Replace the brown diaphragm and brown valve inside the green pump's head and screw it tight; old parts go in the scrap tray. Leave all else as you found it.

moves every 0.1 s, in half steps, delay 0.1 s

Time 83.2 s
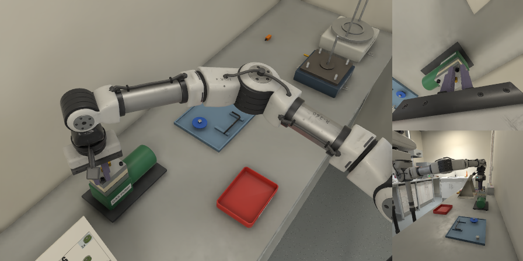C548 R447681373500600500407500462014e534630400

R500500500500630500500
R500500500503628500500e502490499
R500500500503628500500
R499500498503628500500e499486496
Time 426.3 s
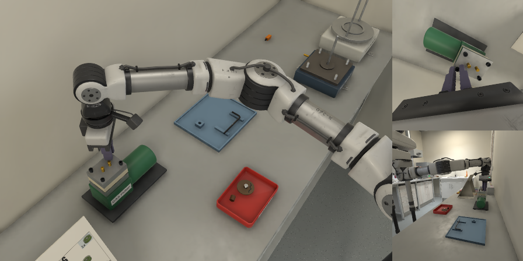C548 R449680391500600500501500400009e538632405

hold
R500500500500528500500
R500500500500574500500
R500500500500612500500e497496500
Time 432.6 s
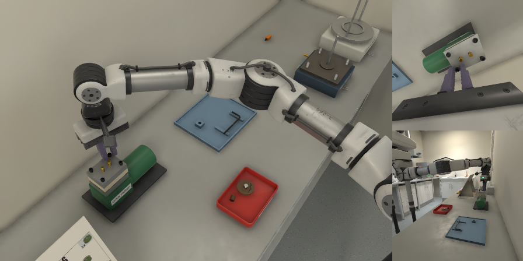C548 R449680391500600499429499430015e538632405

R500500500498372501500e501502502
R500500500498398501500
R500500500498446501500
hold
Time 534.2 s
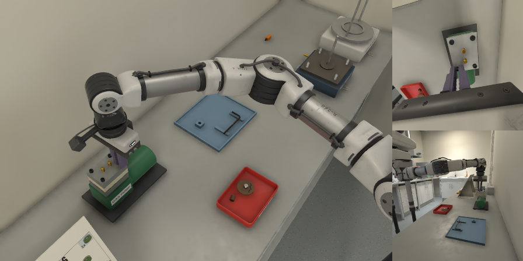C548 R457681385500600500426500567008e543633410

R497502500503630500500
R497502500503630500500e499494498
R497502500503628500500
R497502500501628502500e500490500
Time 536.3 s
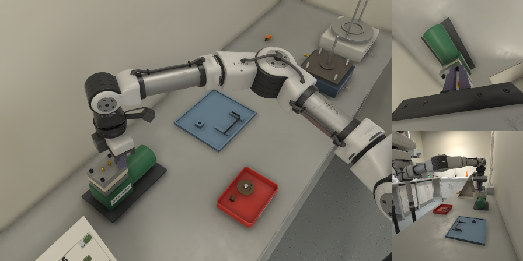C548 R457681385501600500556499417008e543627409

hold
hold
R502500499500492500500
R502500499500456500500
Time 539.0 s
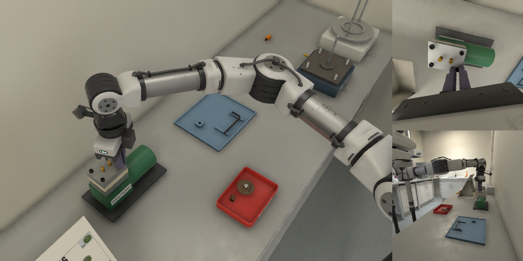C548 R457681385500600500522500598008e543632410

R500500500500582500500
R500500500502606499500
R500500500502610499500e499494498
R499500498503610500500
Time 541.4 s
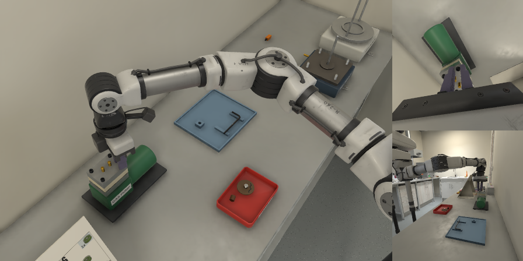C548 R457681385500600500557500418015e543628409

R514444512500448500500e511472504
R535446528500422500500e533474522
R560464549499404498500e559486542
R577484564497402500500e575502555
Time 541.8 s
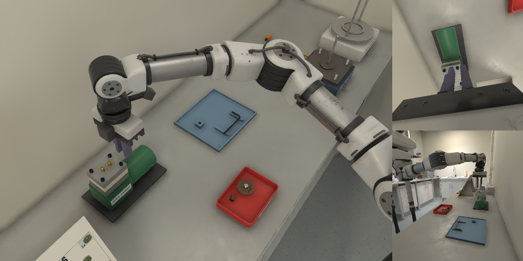C548 R461671389500600501585500447015e546623411

R586496569497402500500e585510558
R589500570497404500500e592510554
R589500570499402498500
R589500572499404498500
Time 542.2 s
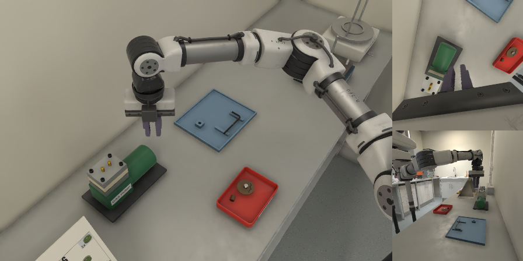C548 R478670403500600500599500512015e563624422

R589500572500404500500
R589502572498404501500e593516530
R588500571497402500500e593512523
R588500571499402498500e594492515
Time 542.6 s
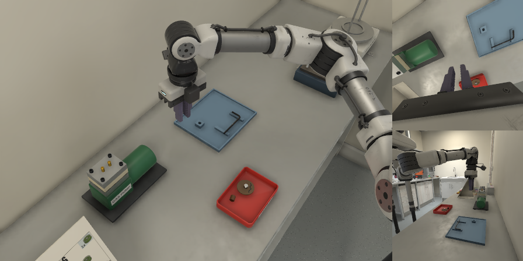C548 R496670417499600500570501571015e582628430

R589500570499402498500e592488509
R589498570500404500500e592498506
R589500572500404500500e587506502
R588504571500402500500e586492495
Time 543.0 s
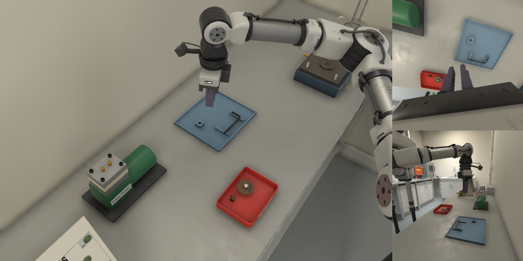C548 R514670431500600500510500599015e601628432

R584518566499398498500e579500493
R576538560499396498500e567524495
R556560545498406501500e552542497
R533574528498424501500
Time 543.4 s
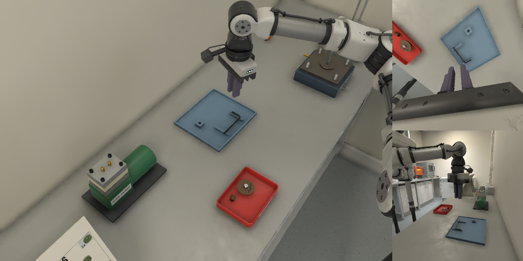C548 R531675444500600500444500583015e617630431

R514560512500450500500
R504532502502476499500
R500508500
R500500500
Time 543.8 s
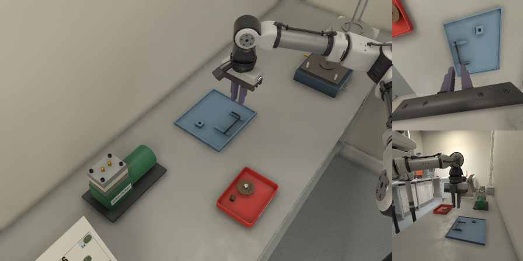C548 R533685447500600500422500562015e622637431

R500500500500500500500
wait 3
R503530507
R508562514
R512588518
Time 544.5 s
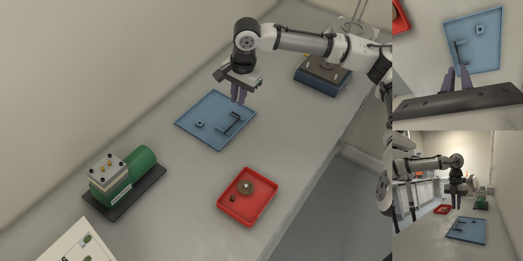C548 R534689447500600500422500562015e622638431

R512590518e510544497
R508578514e507536497
R506560508e507526497
R503542503e502516499
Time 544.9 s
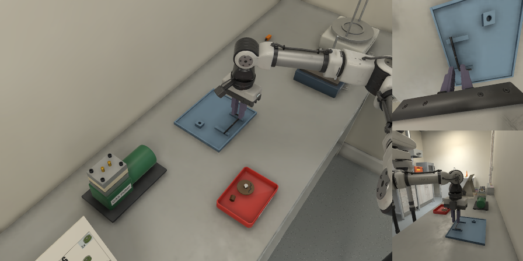C548 R536705451500600500422500562015e624647430

R501530502
R498514501
hold
hold
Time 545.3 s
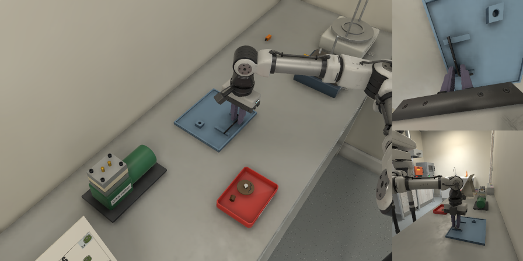C548 R536710451500600500422500562015e624650430

R499470498
R499438496
R494410489
R491404482e493452503
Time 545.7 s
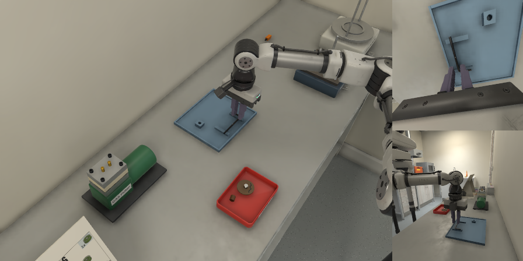C548 R536702450500600500422500562015e624647430

R488408482
R489426483
R494458489
R496484495
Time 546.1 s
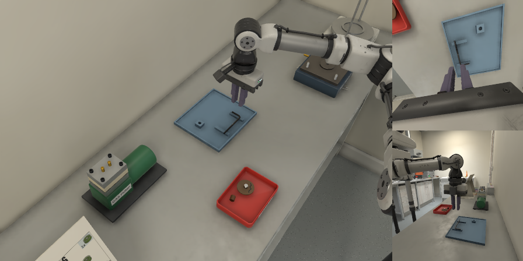C548 R534686447500600500422500562015e622639431

hold
hold
hold
R503530507e504510499
R508562514e512526498
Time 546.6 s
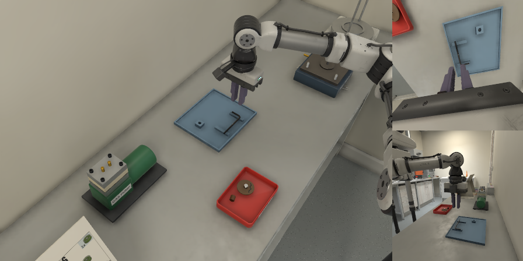C548 R534685447500600500422500562015e622638431

R512588518
R511590520
R508580514e507542497
R503560507e507528497
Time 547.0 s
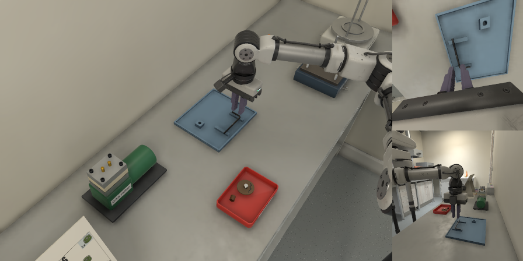C548 R535700450500600500422500562015e623645431

R501540502e502516499
R502528499e502514499
R500514500e500504500
R500506500
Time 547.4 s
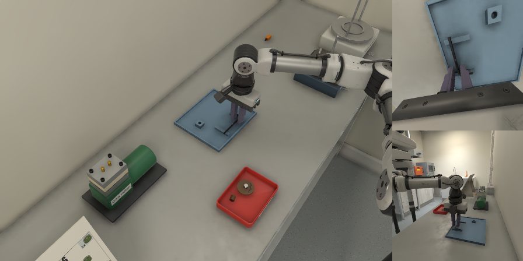C548 R536709451500600500422500562015e624650430

R500500500498500501500
hold
hold
hold
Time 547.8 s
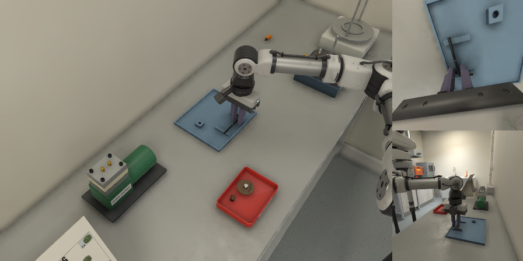C548 R536710451500600499422500563015e624650430

R500500500500500500485
hold
hold
hold
hold
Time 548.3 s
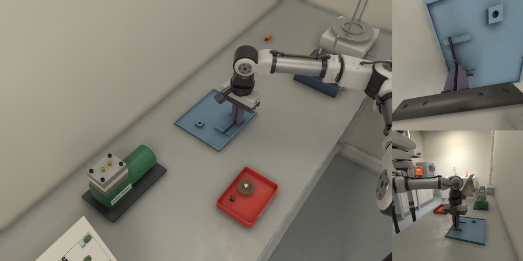C548 R536710451500600499422500563005e624650430

hold
R500484500
R501456502500502500500
R501422502500506500500
R500400500500510500500e500448503
R497388500500512500500
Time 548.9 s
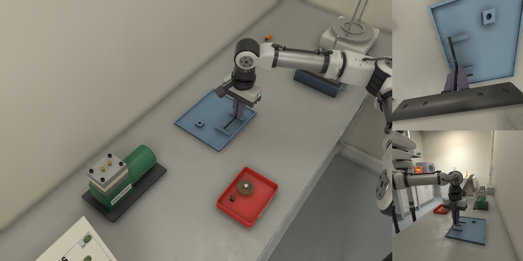C548 R536702451500600499423500564005e624646430

R497384500500512500500
R487390490500516500500e483444501
R467400475500524500500e466438502
R442424457502534499500
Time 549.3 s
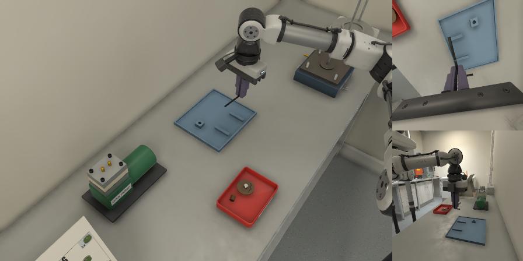C548 R535680450499600500429500571005e623635431

R424456440500540500500
R414482431499542498500e420478505
R410496429500542500500e417480502
R407498429500544500500e416480498
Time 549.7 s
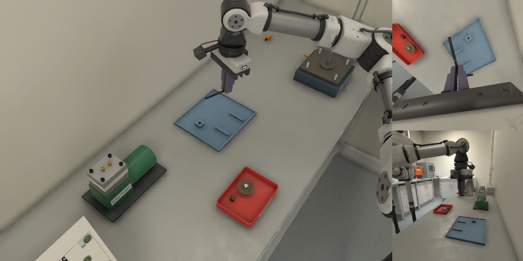C548 R521669439500600500450500586005e610627432

R408502427500544500500
R408500427500544500500
R408500427500544500500e409490486
R410500429501544502500e408482479
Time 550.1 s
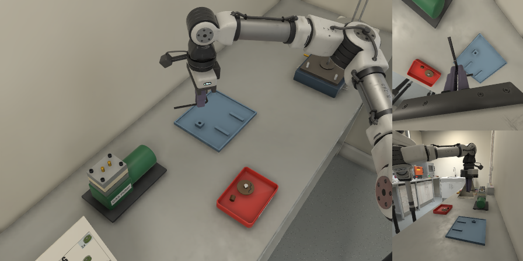C548 R503669425500600500478500597005e592624431

R410500429501544502500
R410500429500542500500
R408500427500542500500e406494463
R408500427500544500500e405490455
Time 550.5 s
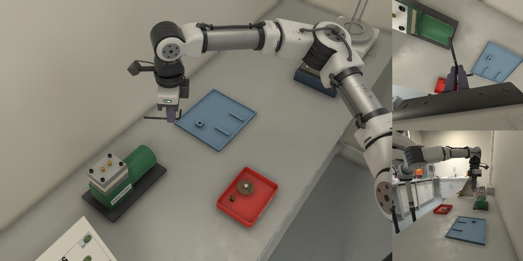C548 R485669410500600500508500600005e573622426

R408498427501544502500e407490449
R410498429501544502500e408496443
R410500429501542502500e412500438
R411500430501542502500e411500430
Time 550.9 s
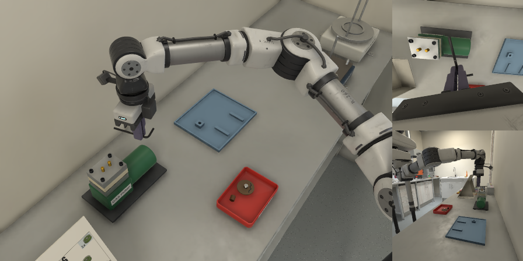C548 R466669396500600500538500593005e554620415

R416500434501540502500e418500427
R437500450501530502500
R470500475
R493500495500504500500
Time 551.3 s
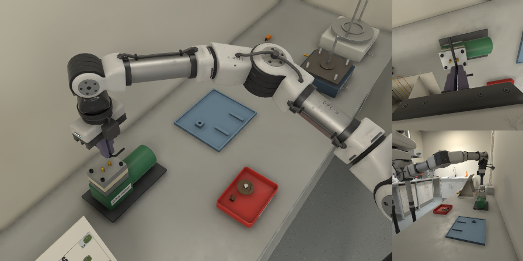C548 R450668383500600500561500579005e538620402

hold
hold
hold
hold
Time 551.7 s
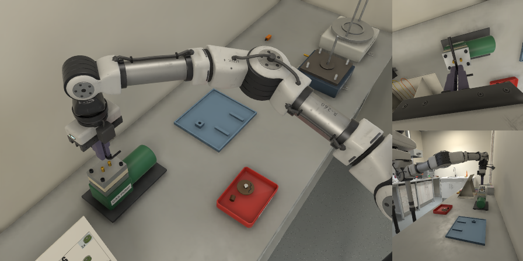C548 R449668382500600500562500578005e537621401

hold
R514520489
R528540477
R531552475
R523548481
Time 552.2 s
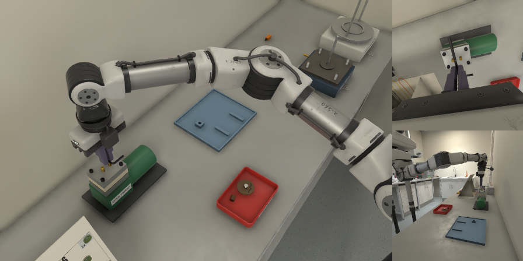C548 R451672380500600500562500578005e538622403

R511540488500500500500e509512511
R505530496
R502516499
hold
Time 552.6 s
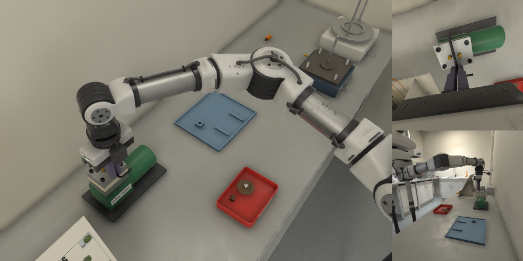C548 R454680377500600500562500578005e540625406

hold
R500500500500500500510
hold
hold
hold
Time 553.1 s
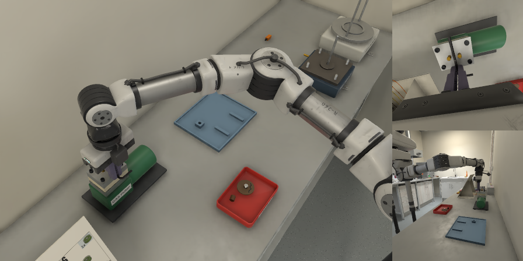C548 R455681377499600500562500578005e540625406

hold
hold
hold
hold
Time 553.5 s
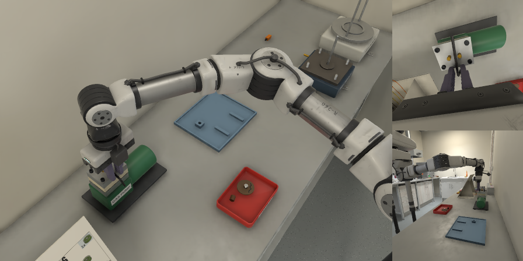C548 R455681377500600500562500578015e540625406

hold
R503500497
R506500495
R508500494
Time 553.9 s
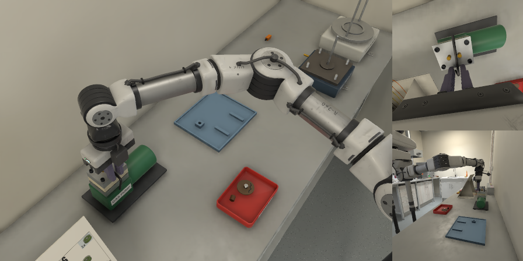C548 R455681377500600500562500578015e540625406

R508500494
R505504496
R502508499
R500508500
